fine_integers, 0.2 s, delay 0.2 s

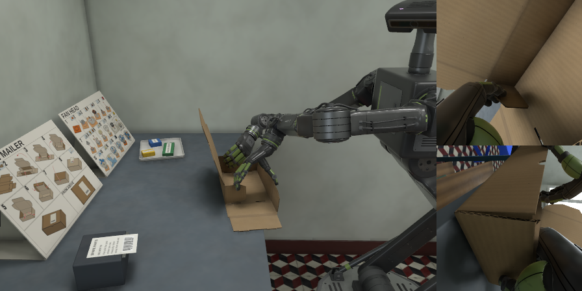R 626 -129 43, 76 7 -65, -9 100 0, 4, tips 15 39 122, 21 58 124, 4 59 123, -12 60 121, -28 60 109. L 533 89 61, -11 42 -90, -98 -18 4, 96, tips 15 20 119, 22 -114 119, 3 -113 121, -13 -114 117, -28 -111 97. Base. Camera 610 1115 605, 5 -93 -36, -100 -4 -2
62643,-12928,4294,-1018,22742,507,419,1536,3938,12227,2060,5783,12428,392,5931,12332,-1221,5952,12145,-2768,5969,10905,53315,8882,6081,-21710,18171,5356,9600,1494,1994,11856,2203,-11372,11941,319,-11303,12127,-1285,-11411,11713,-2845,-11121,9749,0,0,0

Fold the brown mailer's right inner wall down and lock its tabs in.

62569,-12961,2879,-973,22726,538,0,1452,4295,12170,2105,5642,12440,490,5938,12348,-1195,5496,11936,-2759,5920,10896,53146,8901,5882,-21610,18289,5636,9600,1541,1889,11900,803,-9472,12354,2063,-11933,11739,-1278,-11426,11707,-2815,-11077,9775,-4,-4,-1
